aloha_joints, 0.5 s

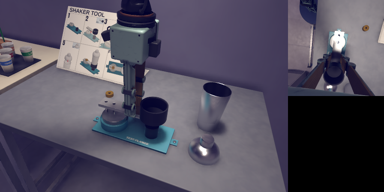R joints 52 36 111 0 33 37, 467 -560 105, 0 0 -100, 100 1 0, 39. Torso joints 152. Camera 21 -746 467, 78 27 -56, 36 -93 5
[0.909, 0.636, 1.941, 0.004, 0.567, 0.646, 0.22, 0.152]

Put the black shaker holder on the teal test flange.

[0.905, 0.666, 1.953, -0.008, 0.522, 0.660, 0.17, 0.152]
